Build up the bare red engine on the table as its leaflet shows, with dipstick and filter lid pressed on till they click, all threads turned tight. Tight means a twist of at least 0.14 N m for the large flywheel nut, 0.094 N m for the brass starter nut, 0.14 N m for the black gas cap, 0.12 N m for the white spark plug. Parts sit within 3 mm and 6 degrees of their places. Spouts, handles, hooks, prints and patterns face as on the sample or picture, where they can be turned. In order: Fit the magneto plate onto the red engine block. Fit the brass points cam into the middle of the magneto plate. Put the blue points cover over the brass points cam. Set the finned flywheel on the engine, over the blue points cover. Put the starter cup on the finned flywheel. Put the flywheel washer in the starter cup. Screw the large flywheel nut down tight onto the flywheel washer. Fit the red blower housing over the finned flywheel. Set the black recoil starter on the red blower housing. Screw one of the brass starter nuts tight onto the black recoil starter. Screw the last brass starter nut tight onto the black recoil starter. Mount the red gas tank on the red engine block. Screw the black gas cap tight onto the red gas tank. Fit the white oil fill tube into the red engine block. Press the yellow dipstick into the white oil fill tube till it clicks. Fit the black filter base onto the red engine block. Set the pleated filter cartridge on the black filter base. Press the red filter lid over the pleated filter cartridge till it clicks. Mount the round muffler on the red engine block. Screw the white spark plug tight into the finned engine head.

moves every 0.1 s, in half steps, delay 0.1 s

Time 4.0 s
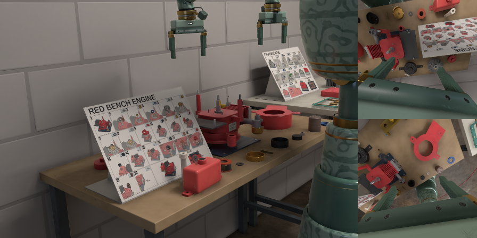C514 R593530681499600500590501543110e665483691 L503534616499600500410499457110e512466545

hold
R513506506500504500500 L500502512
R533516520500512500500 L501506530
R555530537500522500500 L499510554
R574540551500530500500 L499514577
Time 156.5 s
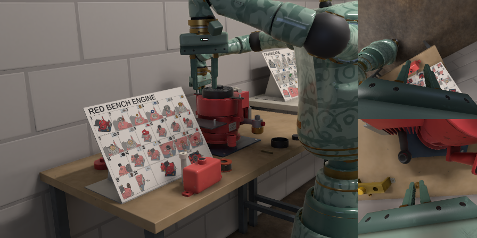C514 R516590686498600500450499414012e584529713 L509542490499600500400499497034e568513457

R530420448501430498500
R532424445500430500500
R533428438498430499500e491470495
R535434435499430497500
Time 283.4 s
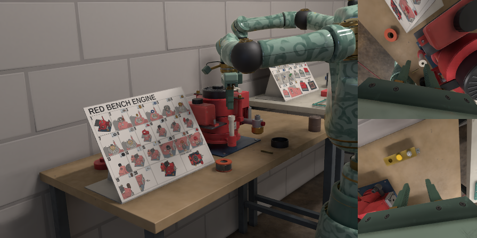C514 R566568732500600499578501562042e638509725 L536579604499600501500499600034e542528531

R415588507502554502500 L462442408498490500500
R428586507502550502500 L462442408500492498500
R444580506502544502500 L463442406500492498500
R469566502504534503500 L461442405498492500500
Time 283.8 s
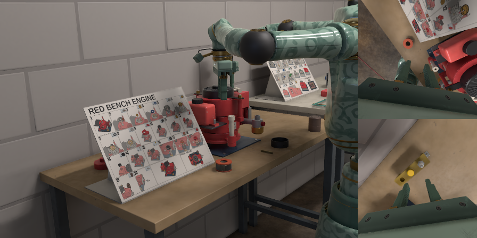C514 R548587733500600498596501527042e617521713 L528567584499600501493499600034e546521514

R488550500504524503500 L461442405498492500500
R498526502502514502500 L463442406498490500500
L462444408498490500500
R500498500500500500500 L464446412498492500500
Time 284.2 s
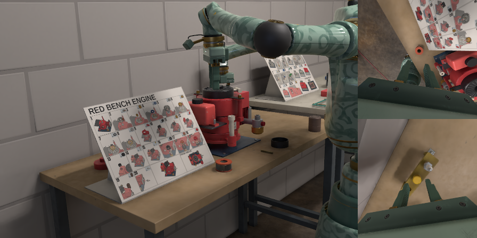C514 R544599734499600499600501508042e610529706 L520554564499600501486499599034e553515501

L468450421498492500500
R500500500 L475462438
L483476460500496502500
L492488480
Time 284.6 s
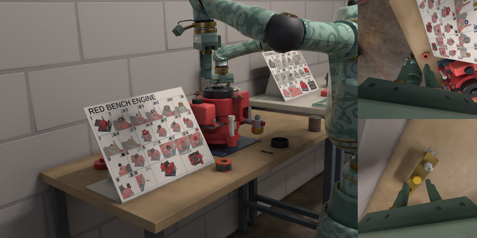C514 R544598734499600499600501508042e610529706 L513544547500600500481500598034e558512495

hold
L500498498498500500500
hold
L502500500
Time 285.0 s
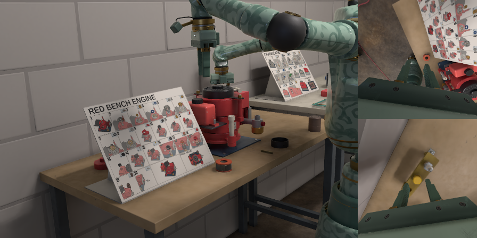C514 R544599734499600499600501508042e610530706 L512542545499600500480500598034e559512495

R502502500
R500522500
R500540500
R500542500
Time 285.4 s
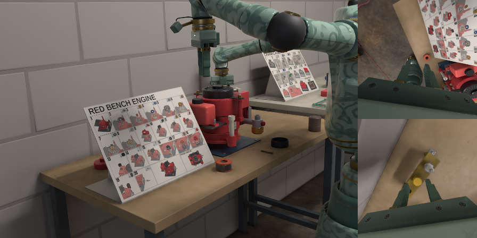C514 R544602734499600499600501508042e609531705 L512542545499600500480500598034e559512495

R500530500
R500514500
R500504500502500500460
R500498500502500500460
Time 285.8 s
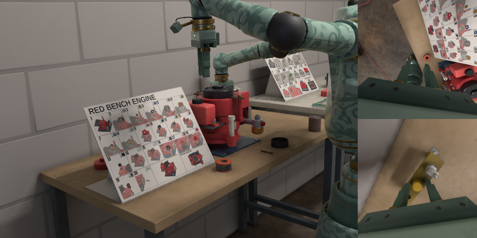C514 R544607734499600499600501508042e606537700 L512542545499600500480500598034e559512495

R502498500500500502470
hold
R502496500500500500500
R500484498
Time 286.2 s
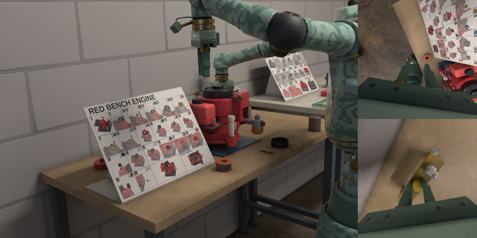C514 R544607734498600499600502508024e608536702 L512542545499600500480500598034e559512495

R500464498
R502434500e517448530
R502406500500498500500
R502388500500488500500
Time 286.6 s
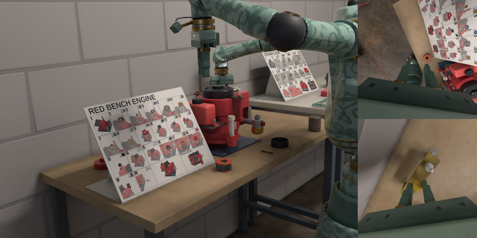C514 R544597734499600500600501508025e610530706 L512542545499600500480500598034e558512495

R500382498498478500500
R500392488498472500500
R501408474500470500500
R500426445500470498500e515450505
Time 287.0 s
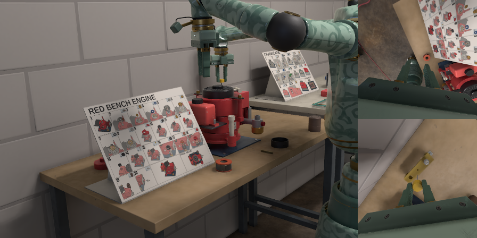C514 R544573732498600500597502525024e613516710 L512542545499600500480500598034e559512495

R499442418500468498500e514452503
R497450398500466500500e510458500
R496452389498464500500e501464492
R497450385498462500500e495466485
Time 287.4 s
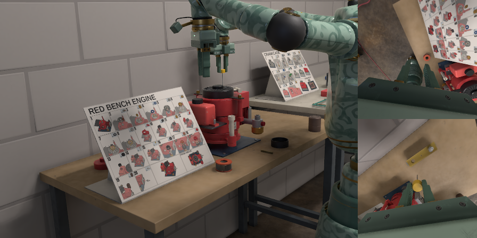C514 R543561714498600500588501548024e617506711 L512542545499600500480500598034e558512495

R497452384498462500500e486466477
R497452384498462500500e481468470
R495454383498462500500e474470463
R495456383500462498500e476472457
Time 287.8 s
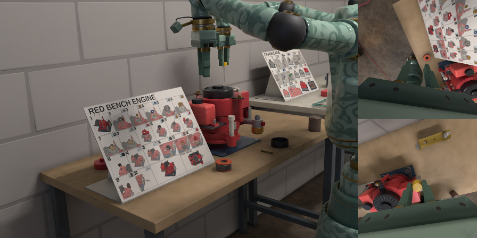C514 R543550689498600500570501571024e615498707 L512543545499600500480500598034e559511495

R495456383500462500500e470474452
R497462384498462500500e471476448
R497468384498464500500e470480443
R496478381500464500500
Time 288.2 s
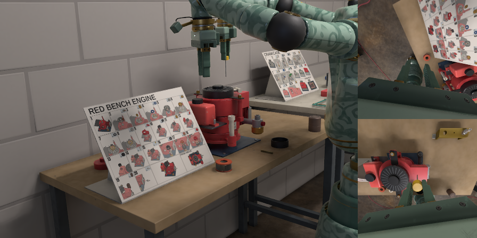C514 R542542664499600500547501588024e609493696 L512542545499600500480500598034e558512495

R497488377500462500500
R497496375498462500500
R496504379498462500500
R497514384500464500500
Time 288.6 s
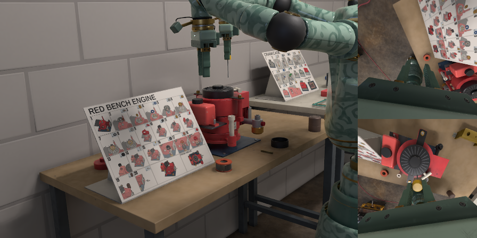C514 R541540637500600500521500598024e601491681 L512542545499600500480500598034e559512495

R498526392500464502500
R498550410498466502500
R499574431498468502500
R498592457500468502500
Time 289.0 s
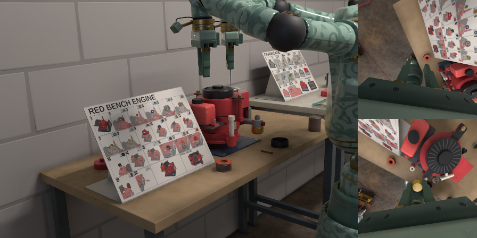C514 R541548615500600499494501600024e595497666 L512542545499600500480500598034e559512495

R499598475500468500500
R500580490500474500500
R502554498500484502500
R502526502500492502500
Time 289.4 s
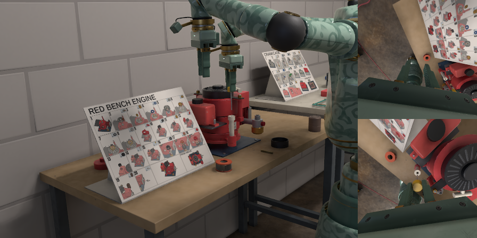C514 R540567610500600500473500596024e591510662 L512543545499600500480500598034e559512495

hold
hold
R502498498
R502502500
R502520500
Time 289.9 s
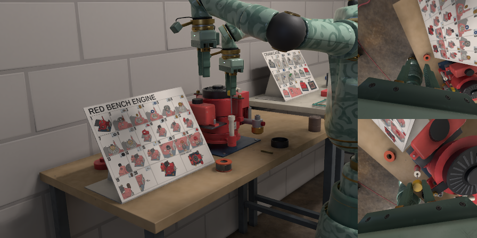C514 R540569611499600499471500596024e591512663 L512542545499600500480500598034e559512495

R502540500
R500558498
R500564498
R502552500
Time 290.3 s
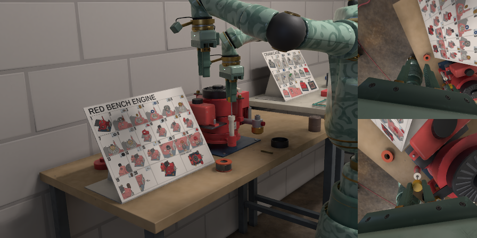C514 R540577611500600499471500596024e590517663 L512542545499600500480500598034e559512495

R502532500
R502514500
hold
hold
